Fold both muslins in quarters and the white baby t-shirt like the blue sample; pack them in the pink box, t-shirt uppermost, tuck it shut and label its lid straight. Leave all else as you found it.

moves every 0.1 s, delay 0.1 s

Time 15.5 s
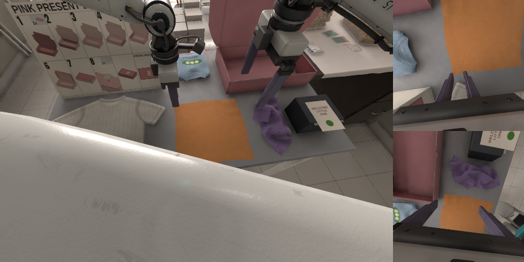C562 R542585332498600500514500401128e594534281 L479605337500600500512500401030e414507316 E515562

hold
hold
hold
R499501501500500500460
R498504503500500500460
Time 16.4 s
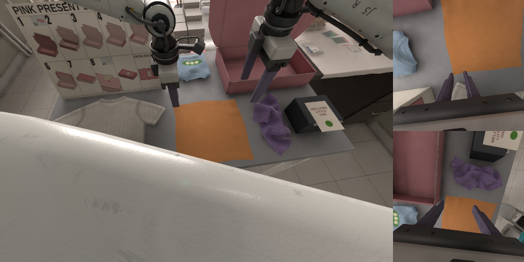C562 R540590336500600500513500401088e591536283 L479606337500600500512500401030e414507316 E515562

R494516510500500500460
R494516510500500500467
R495517509
R496517509501500500500
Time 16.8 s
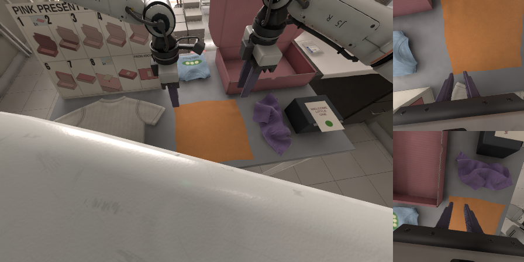C562 R538597340500600500513500401029e587539285 L479606337500600500512500401030e414507316 E515562

R497517508
R496515506
R498511504
R499507503
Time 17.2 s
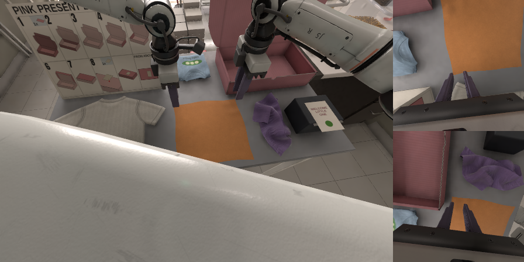C562 R536604343500600500513500401029e584542285 L479606337500600500512500401030e414507316 E515562

hold
hold
R500500500
hold
hold
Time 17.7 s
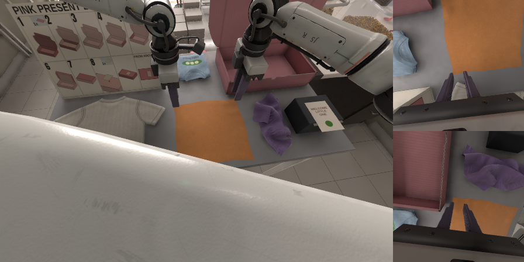C562 R536605344500600501513501401029e584542286 L479606337500600500512500401030e414507316 E515562

R500504500 L500504500
R500508500 L500508500
R501513501 L499513500e499513504
R501516501 L499516501e497518505
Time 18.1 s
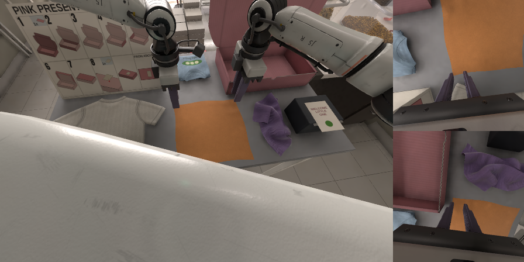C562 R536609344500600500513500401029e584544285 L479609337500600500512500401030e414510317 E515562

R501518501 L499518501500499499500
R501518501 L500517501
R500514501499500500500 L500513500
R500509501 L500509500500500500500
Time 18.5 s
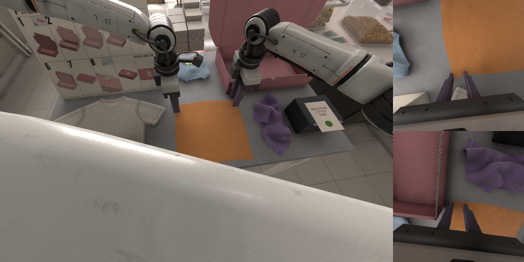C562 R537616345500600500513500401029e583547285 L479616337501600500513500401030e414515318 E515562

R501505500 L500505500
L500502500
R500500500
hold
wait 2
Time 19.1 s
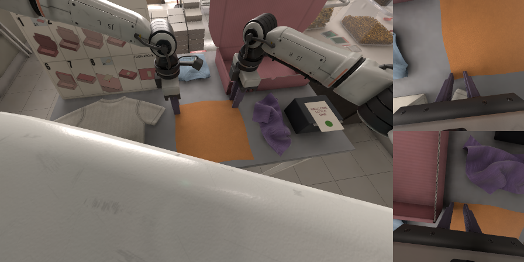C562 R537618345500600499513500401029e582548285 L479617337500600500513500401030e414516319 E515562

R500501500 L500500500
R500502500 L500501500
R500503500 L500502500
R500503500 L500502500
R500504500
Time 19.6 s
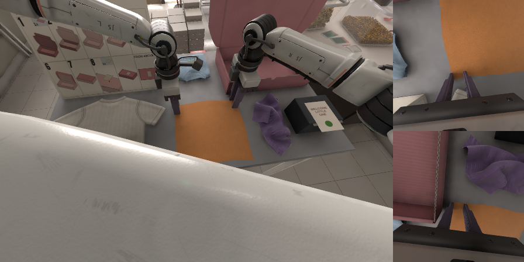C562 R537618345500600500513500401029e582548285 L479618337500600500513500401030e414516319 E515562

L500502500
hold
L500503500
R500503500500500500500
hold
hold
R500504500 L500502500
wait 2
R500504500500500500495 L500502500500500500495
R500503499 L500503499
R501503498500500500490 L500503498499500500490
R501504497 L500502497
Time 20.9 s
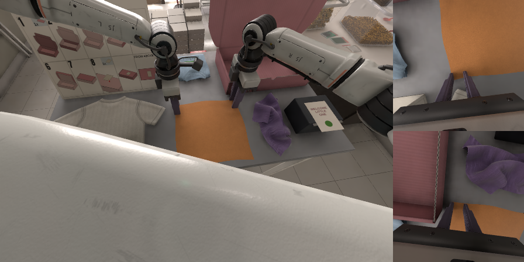C562 R537618345500600500513500401020e583548285 L479618337501600500513500401020e414517319 E515562

R501504498500500500497 L500502498500500500496
R501504497 L500503497
R501503497499500500495 L500503497500500500496
R501504497
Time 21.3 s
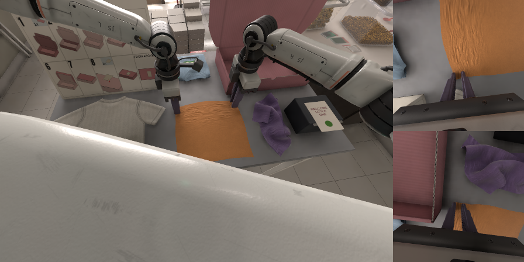C562 R537618344500600500513500401012e584548285 L479618336501600500513500401013e414516319 E515562

R501504498500500500497 L500503498499500501496
R501504497 L500503497
R501504497499500500497 L500502497500500500497
R501504497 L500503497
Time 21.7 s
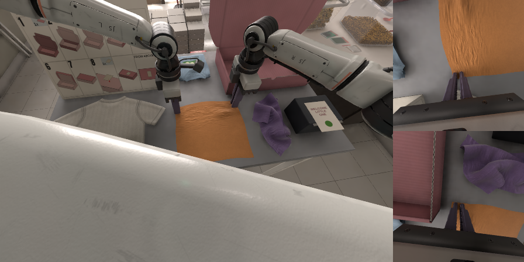C562 R537618343500600500513500401002e585548284 L479618335500600500513500401001e414516319 E515562

R501504497 L500503497
R501504497
R501504497 L500502497
hold
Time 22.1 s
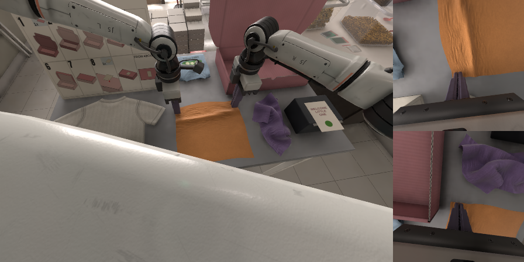C562 R537618342500600500513500401001e585549284 L479618335500600500513500401001e414516319 E515562

R501505499 L499503499
hold
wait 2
R501501498 L499499499
R501497496 L499495498
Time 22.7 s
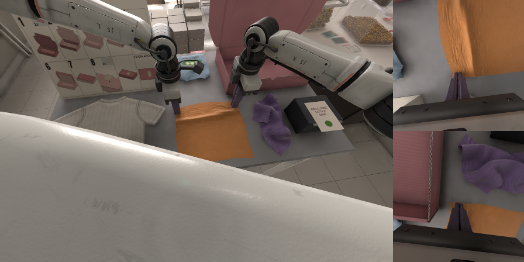C562 R537618342500600500513500401001e585548284 L479618334500600500513500401001e414516319 E515562

R501493496500500499500 L501491497
R501489496500500499495 L501489496
R501489497 L500489497499500501500
R500492498 L500492498
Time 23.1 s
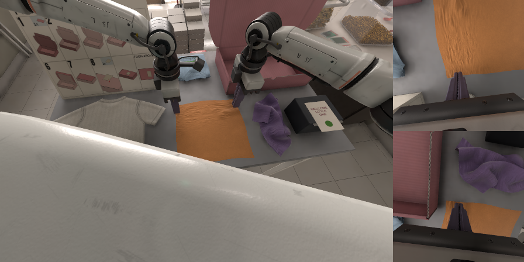C562 R538614340501600500513500401001e587547284 L479613333500600499513500401001e413514318 E515562

R500496498 L500496499
hold
L500500500
hold
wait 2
